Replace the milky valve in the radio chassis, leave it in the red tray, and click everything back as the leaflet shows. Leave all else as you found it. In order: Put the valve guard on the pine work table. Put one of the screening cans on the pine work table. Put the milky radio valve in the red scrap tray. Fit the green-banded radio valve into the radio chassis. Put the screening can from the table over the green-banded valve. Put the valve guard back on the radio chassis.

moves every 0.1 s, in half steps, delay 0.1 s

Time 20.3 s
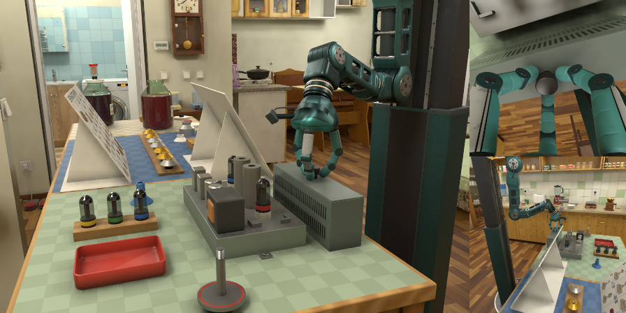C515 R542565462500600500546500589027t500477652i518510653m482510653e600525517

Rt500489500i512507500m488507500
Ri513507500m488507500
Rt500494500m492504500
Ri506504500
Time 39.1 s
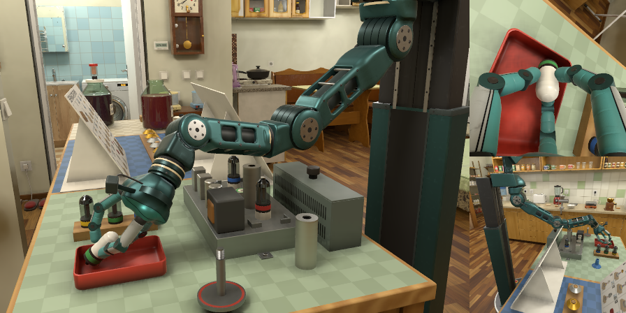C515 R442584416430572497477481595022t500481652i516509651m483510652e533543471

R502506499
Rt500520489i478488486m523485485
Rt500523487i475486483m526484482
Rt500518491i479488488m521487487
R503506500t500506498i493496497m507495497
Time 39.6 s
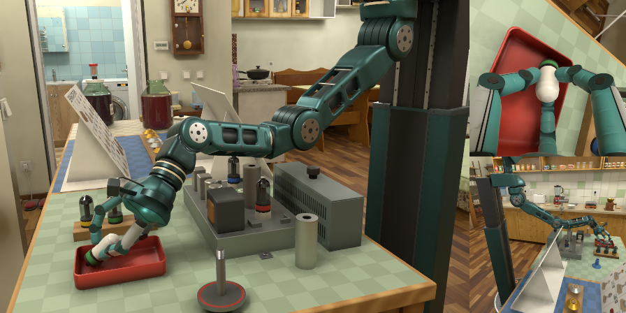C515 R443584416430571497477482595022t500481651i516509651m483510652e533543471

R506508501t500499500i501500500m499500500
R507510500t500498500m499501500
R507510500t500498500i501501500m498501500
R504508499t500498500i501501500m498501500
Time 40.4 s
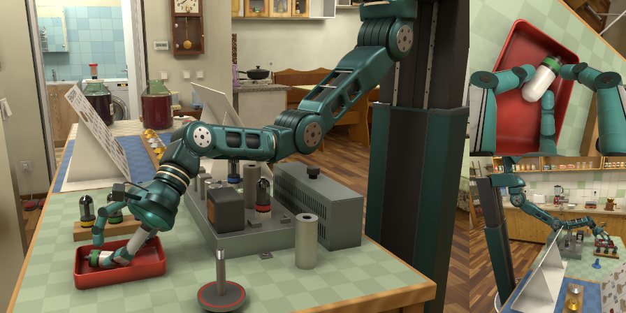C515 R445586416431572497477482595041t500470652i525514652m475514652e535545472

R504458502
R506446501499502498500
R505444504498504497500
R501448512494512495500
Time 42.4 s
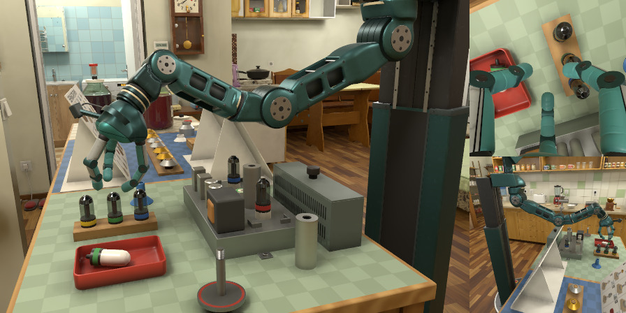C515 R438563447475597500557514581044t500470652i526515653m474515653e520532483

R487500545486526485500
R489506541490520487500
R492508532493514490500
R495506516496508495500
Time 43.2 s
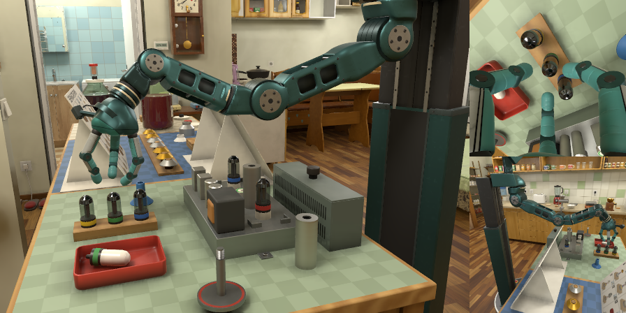C515 R435564456485599495571514569044t500470652i526515653m474515653e517529489

R502520499t500504499i493496498m507496498
R500540497t500501500i499499500m501500500
R500554497
R500558500t500499501
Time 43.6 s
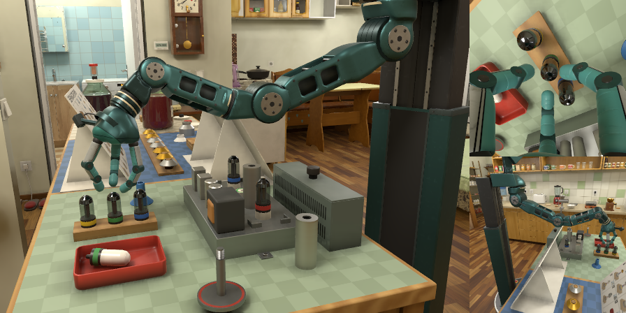C515 R435571455485599495571514569039t500472652i524514652m477514652e518532489

R500550500
R500538500
R500520500
hold
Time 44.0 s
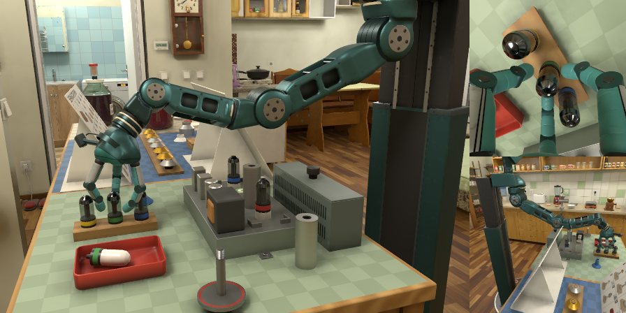C515 R435580455485599495571514569041t500471653i525514653m475514652e519534489

hold
Rt500503500i497498500m502499500
Rt500505500i495497500m504498500
Rt500505500
Rt500505500i495497500m504497500
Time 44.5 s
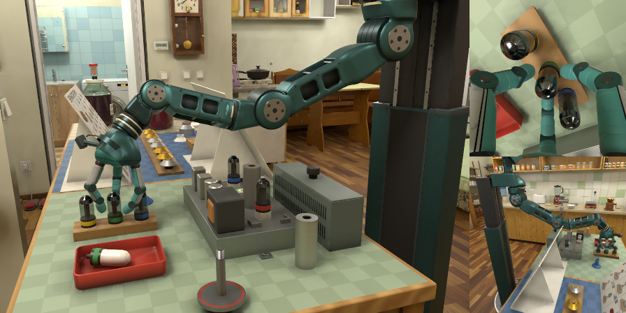C515 R435580455485599495571514569034t500475653i522512653m477513652e519535489

Rt500505500i495497500m504498500
Rt500505500i495497500m504498500
Rt500503500i499500500m504497500
Rt500500499m502499500
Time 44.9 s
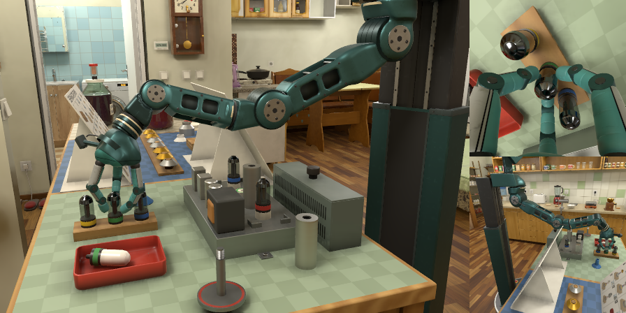C515 R435580455485599495571514569026t500479653i518510653m481511653e519535489

Rt500511495i487492493m512493494
Rt500518491i477486486m520488487
Rt500520491i475486485m522487486
hold
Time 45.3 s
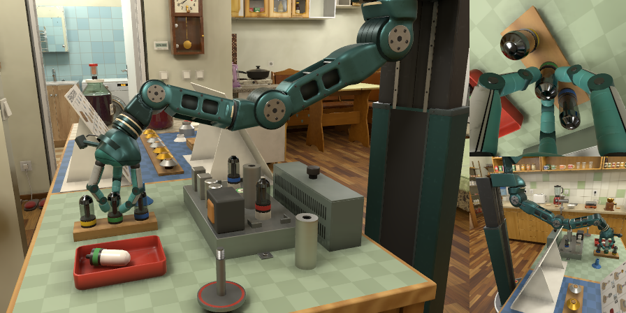C515 R435580455485599495571514569022t500481652i516510652m483510652e519535489

Ri477487486
Rt500518491
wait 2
R500494500
R500486500e498484501
R500474500e500472500
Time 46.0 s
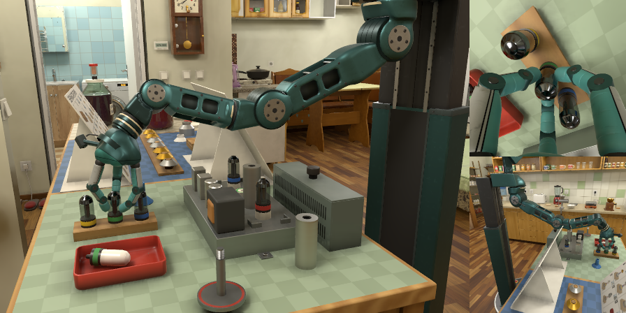C515 R435578455485599495571514569022t500481652i516510652m483510652e519533489

R500464500e500462500
R500458500e500460500
R500450500e498456501
R500448500e498456501
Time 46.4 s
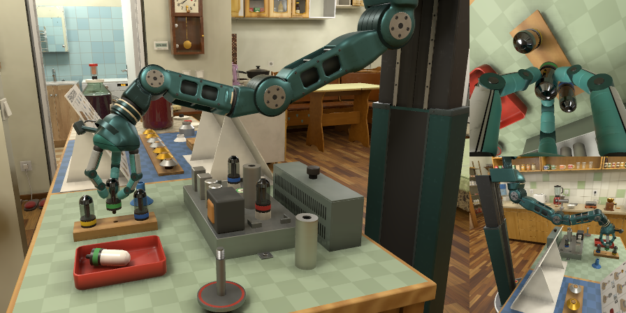C515 R435569455485599495571514569022t500481652i516510652m483510652e519525489

R500454500e500458500
R500458500e500458500
R502458499e500458500
R500458500e500458500
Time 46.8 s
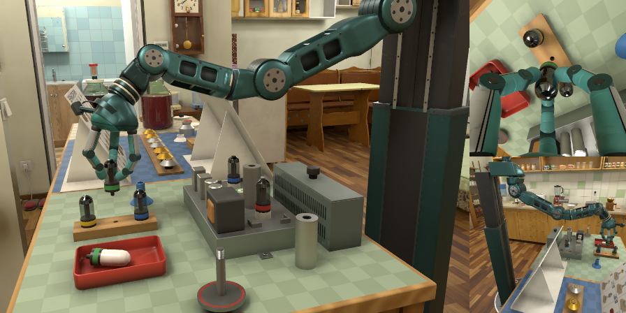C515 R435559455485599495571514569022t500481652i516510652m483510652e519516489

R501458502e500458500
R501456502e498456501
R500454500e500454500
R500454500e500454500
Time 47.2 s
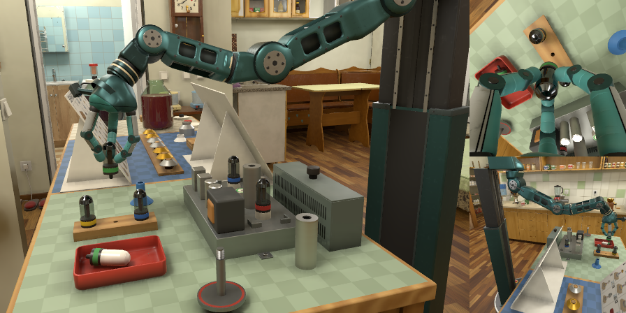C515 R435550456485599495571514569022t500481652i516510652m483510652e519506489

R500456500e500456500
R502456499e500456500
R502458499e500456500
R500454500e500454500
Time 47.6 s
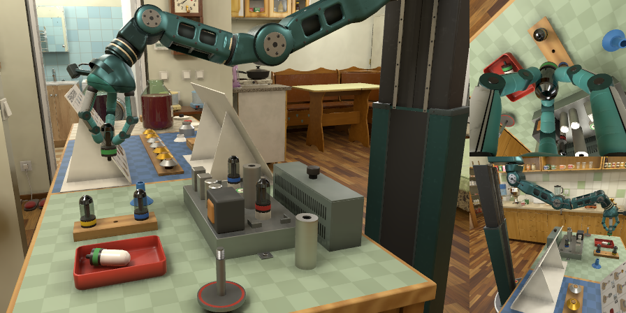C515 R435540455485599495571514569022t500481652i516510652m483510652e519497489

R500454500e498454501
R500456500e498456501
R500458500e498458501
R500458500e498458501
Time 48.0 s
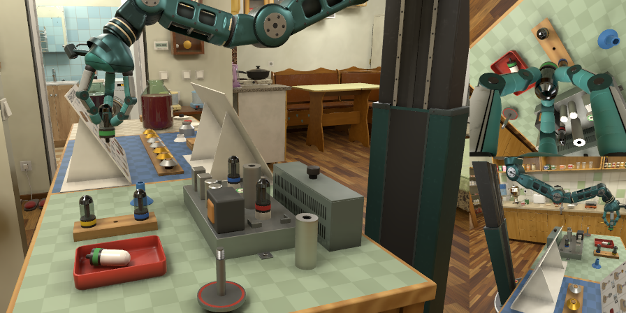C515 R435531455485599495571514569022t500481652i516510652m483510652e519487489

R500458500e500458500
R500462500i478486486e500458500
R500472500i478486486e501462502
R500482500i478486486e501474502
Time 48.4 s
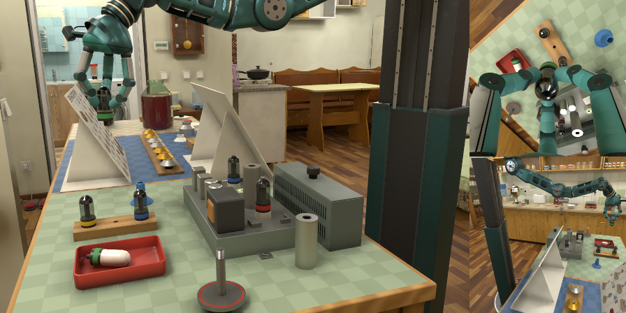C515 R435523455485599495571514569022t500481652i516510652m483510652e519478489

Ri478485486
Ri478485486
R500498500i478485486
Ri478485486
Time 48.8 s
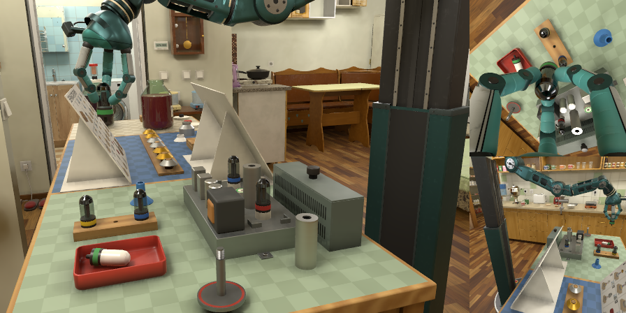C515 R435522455485599495571514569022t500481652i516510652m483510652e519477489

Ri478485486
R503498500i478485486
R522504506500496500500i478485486m521488487
R547510512500494500500i478485486
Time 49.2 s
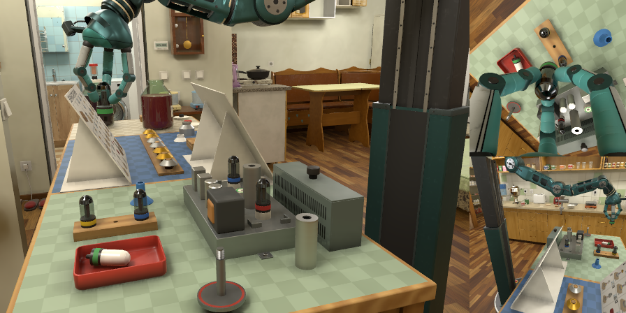C515 R437523456485599495570514570022t500481652i516510652m483510652e520480490

R573518520499488498500t500519490i477484485m523487486
R592522525500482497500t500522488i474483482m525486483
R603528529502478499500t500524487i471481479m528484481
R603530529502476499500t500525486i470481478m529484479
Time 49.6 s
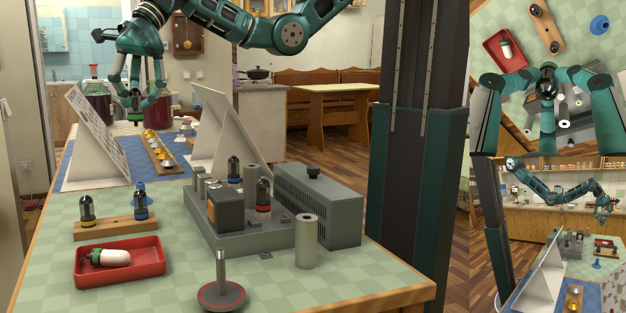C515 R455527461485599493562514577022t500481652i516509652m483510652e533498495

R600532529502474496500i470481478
R599534527502472496500i470481478
R599538527502472496500i470481478
R599542527502472496500i470481478
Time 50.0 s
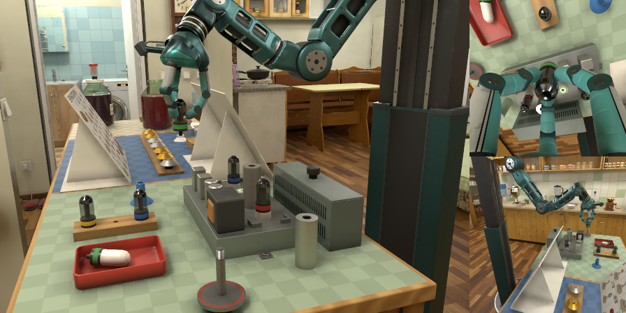C515 R477535467488599492545513588021t500481652i516509652m483510651e548512501

R596546527503472498500i470481478
R592552525502474499500i470481478
R584562524500476497500i470481478
R574570521500480497500t500523488i472482480m527485482
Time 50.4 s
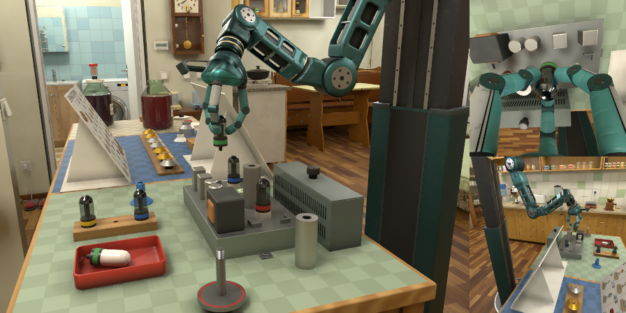C515 R497546472490599491528512595021t500481652i516509652m483510651e565520506

R551572514500486497500t500521489i475483483m524487484
R528570507500492497500t501518491i479485486m521489487
R510562503i478485486
R501548502i478485486
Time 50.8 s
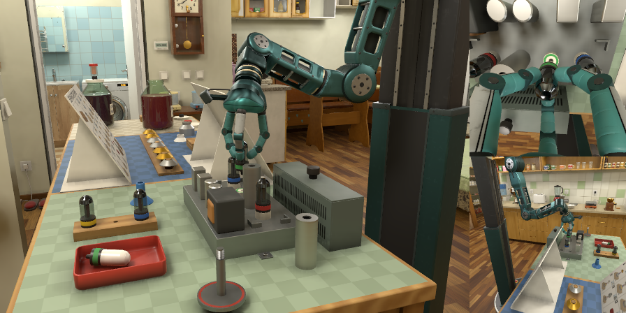C515 R504560474492599490521511597022t500481652i516509652m483510652e575523508

R500526500i478485486
R500508500i478485486
Ri478485486
Ri478485486
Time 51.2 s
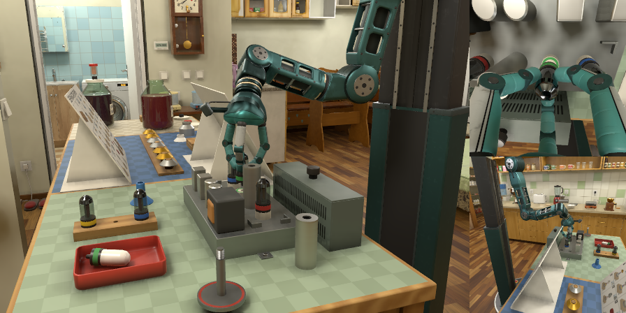C515 R504564474492599490521511597022t500481652i516509652m483510652e576523509

R500500500i478485486
R497506500501500502500i479485486
R496516501i479485486
R498518501i479485486
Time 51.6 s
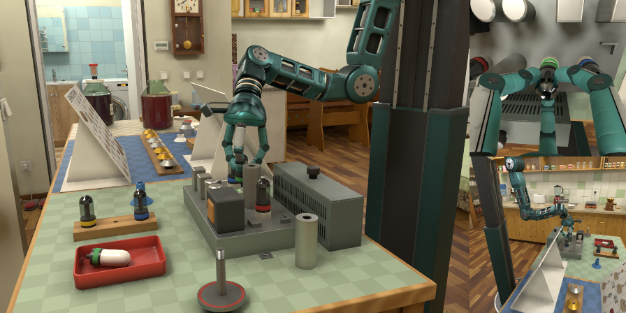C515 R503566474492599491521511597022t500481652i516509652m483510652e576523509

R500516500i479485486
R500514500t501518491i479484486
R500514500t501518491i479484486m521489488
R500510500t501518491i479484486
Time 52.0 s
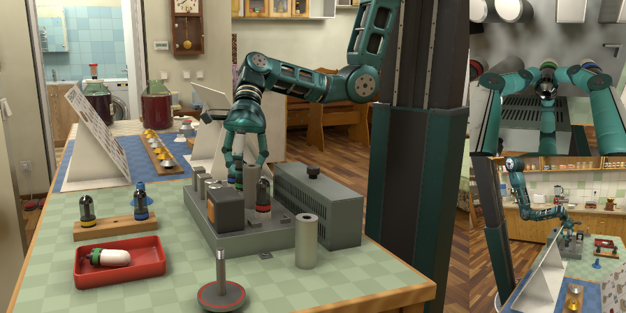C515 R503569474492599491521511597022t500481652i516509652m483510652e576523509

Rt501518491i479484486
Rt501518491i479484486
Rt501518491i479484486
Rt501518491i479484486
R500508500t501518491i479484486
R501516502t501518491i479484486
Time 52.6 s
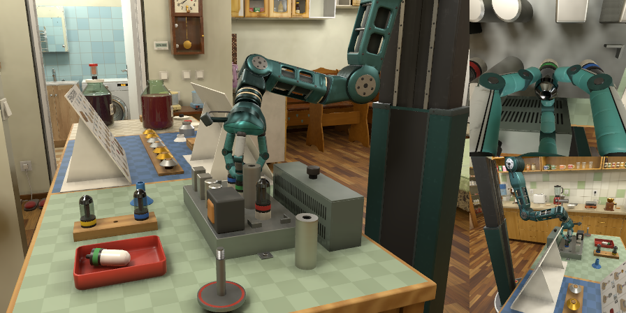C515 R504570474492599491521511597022t500481652i516509652m483510652e576523509

R502524503t501520490i476483484m524487485
R502530503t501523488i473481481m527485483
R502530503t500525486i469482478m529483480
hold
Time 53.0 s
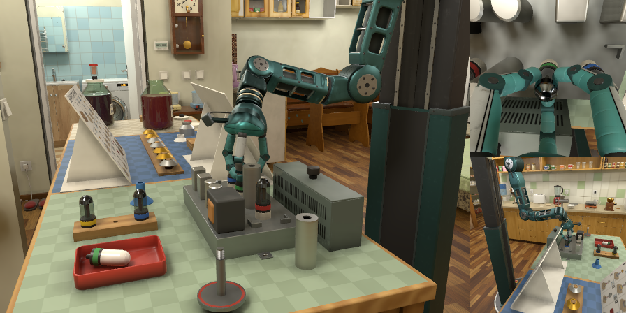C515 R504570474490599490521512597021t500481652i516509652m484509651e577523509

hold
R500518503
R498510501
R497502500
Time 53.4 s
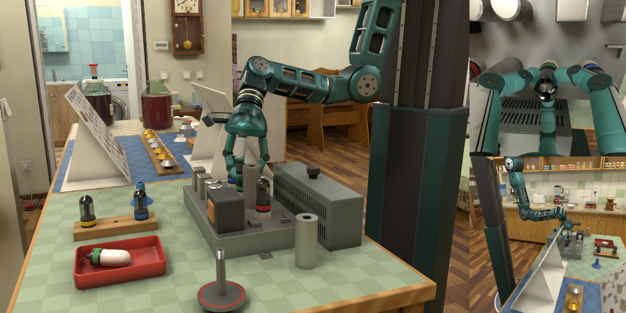C515 R504570474491599490521512597021t500481652i516509652m484509651e577523509

R497496500
R497494500
R497494500
hold
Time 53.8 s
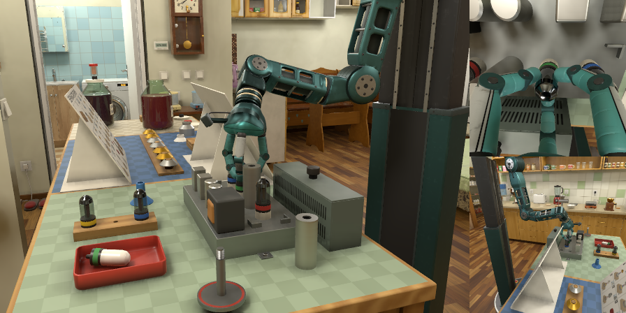C515 R504570474492599491521511597021t500481652i516509652m483510651e577523509

hold
Rt500513494i483490491m516491491
Rt500500499i499500500m501500500
Rt500499500i501500500m499500500
Rt500499500i501501500m499501500
Rt500499500i501501499m499500499
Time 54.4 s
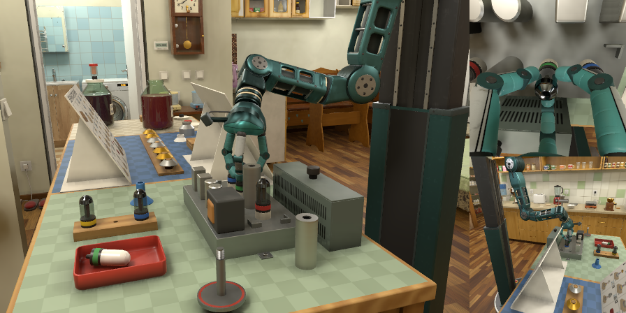C515 R503569474491599491521511597026t500479652i518510653m480511653e576523509

Rt500498500i502501500m499500499
Rt500491500i508505500m494504499
Ri508505500m492504500
Rm494504500
Rm498501500
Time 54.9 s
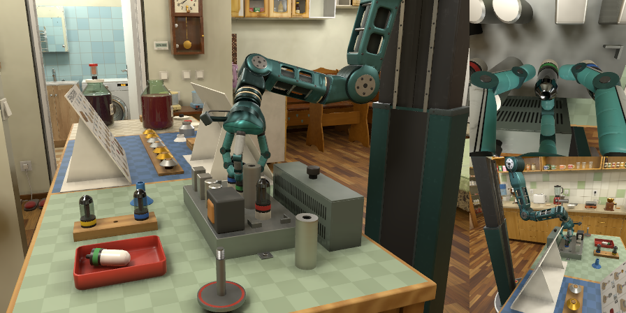C515 R503569474491599491521511597042t500471652i524514652m474515652e576523509

R502488499
R502466499
R500448500
R500440500
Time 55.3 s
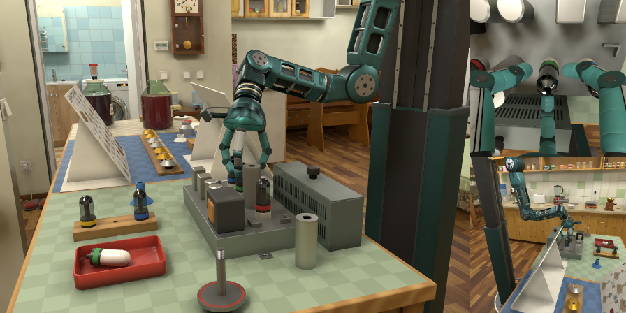C515 R504564474491599491521511597044t500470652i526515652m473515652e575523509

R504446489
R513458470502498499500
R524472446503498498500
R536478422503500498500
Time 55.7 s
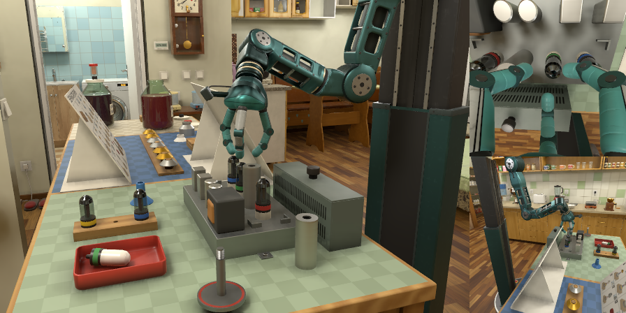C515 R505554470492599492520510597044t500470652i526515652m473515652e573523506

R544482406502500496500
R546488399504500495500
R545494398504500495500
R545500400504500495500
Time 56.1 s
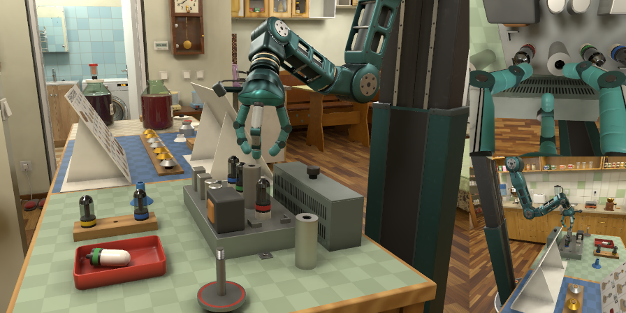C515 R515551450495600495521506598044t500470652i526515652m473515652e573522499

R545506400505500496500
R546510402505500496500
R544518406502500496500
R540530411502500496500
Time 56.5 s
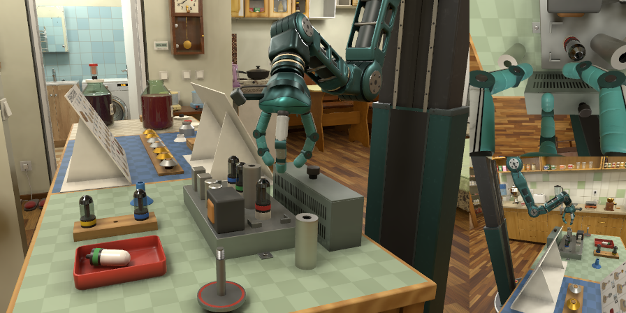C515 R525552429498600499521502598044t500470652i526515652m473515652e572519490

R532536430
R518538458
R508530484499500498500
hold
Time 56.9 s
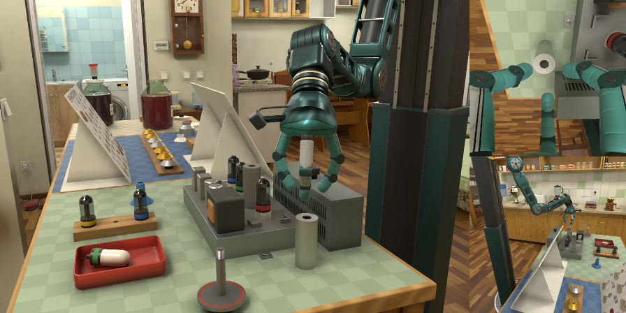C515 R530560416499600500521500598044t500469652i526515652m473515652e573518485

R500502500
hold
R500500500
R500510500t500496500i503502500m497502500
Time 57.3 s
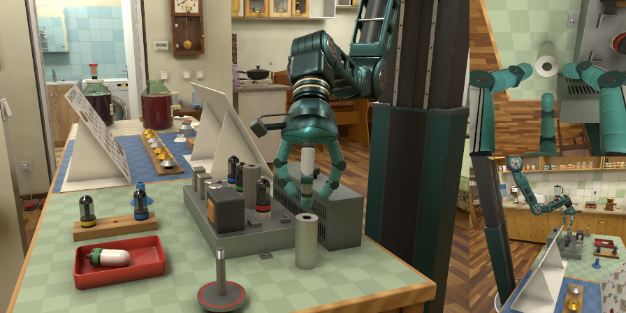C515 R531561416500600500521500598044t500469652i526515652m473515652e573518485

R499528498
R499546498
R499556498
R500556500
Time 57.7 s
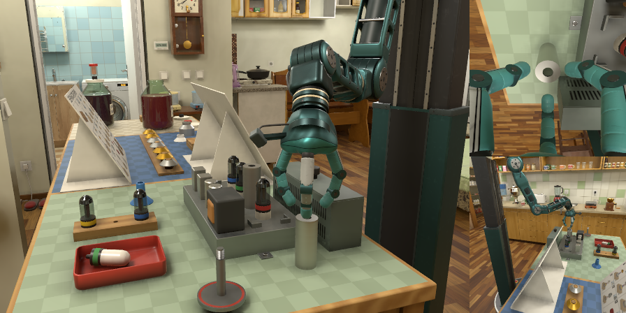C515 R530568416500600500521500598051t500466652i529517652m471517652e573518486

R501544502
R500528500
R500512500
hold
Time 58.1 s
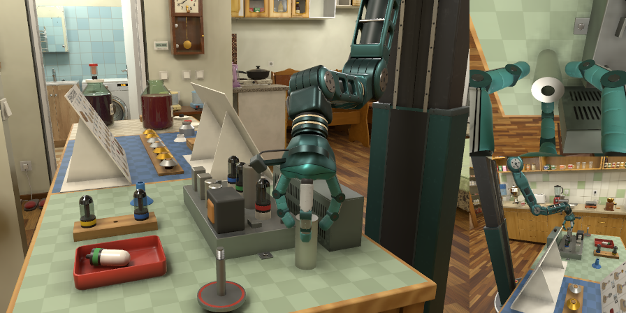C515 R530576416500600500521500598052t500466652i529517652m470517652e574519486

hold
Rt500504500i496498500m503498500
hold
Rt500504500i496498500
Rt500504500i496498500m503498500
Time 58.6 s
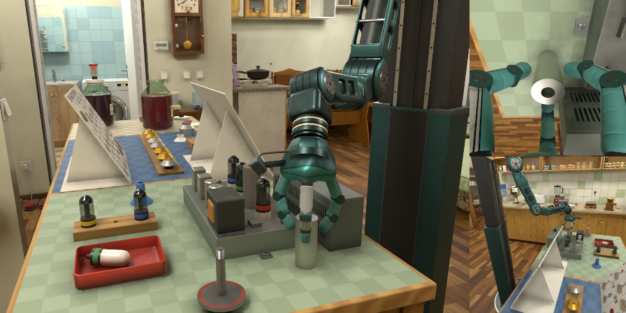C515 R530576416500600500521500598045t500469652i526515652m473516652e574519486

Rt500504500i496498500m503498500
Rt500504500i496498500
Rt500504500i496498500m503498500
Rt500504500i496498500m503498500
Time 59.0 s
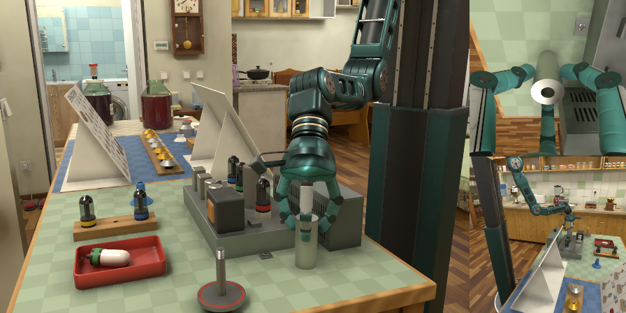C515 R530576416500600500521500598037t500474652i523513652m476514652e574519486

Rt500499500i501500500
Rt500504498i493496497m505497498
Rt500514494i482490491m516491492
Rt500518493i478487489m520489490
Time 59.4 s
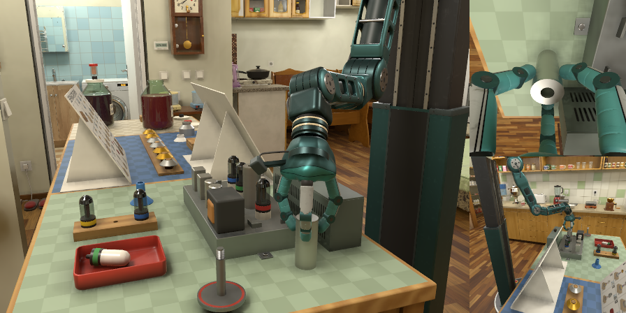C515 R531576416500600500521500598033t500475652i521512652m477513652e574519486

R500490500t500516493i480488489
R500468500
R498442504
R496422511
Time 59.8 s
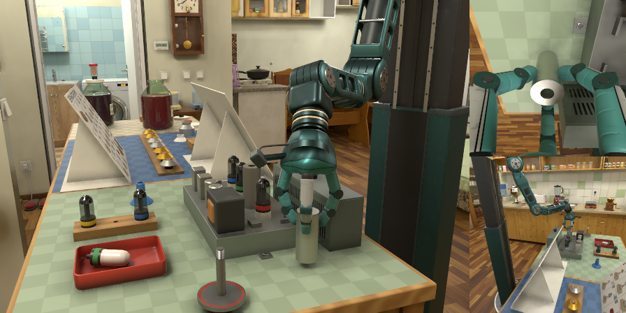C515 R530570416500600500521500598032t500476652i520512652m478513651e574519486

R489410526t500516493i479488489m521488490
R482410539t500518491i476486486m523486487
R474418555t500521490i474485484m526485485
R468428570t500522489i473484483m527484484
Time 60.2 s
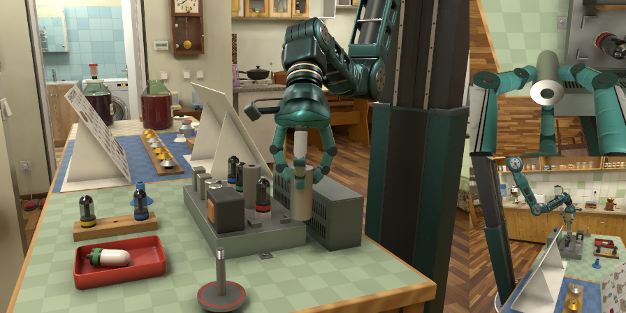C515 R527551424500600499521501598032t500476651i520512652m478513651e571519487

R464438578
R462450585
R458460590
R457468591
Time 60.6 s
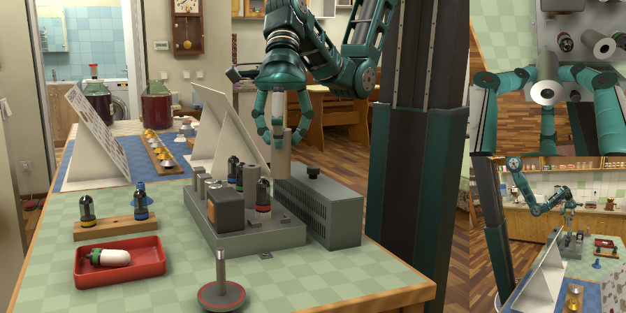C515 R519540442500600499521501598032t500476651i520512652m478513651e567519492

R456476594
R456486594
R456498594
R458508593t500519491i476486485m524486486
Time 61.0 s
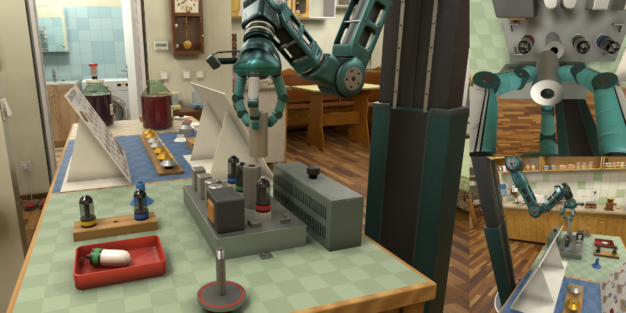C515 R509536462500600499521501598032t500476651i520512652m478513651e562518499

R466522577t500517493i478487488m521487489
R476534551t500515494i481489490m519489491
R488546527
R496554508
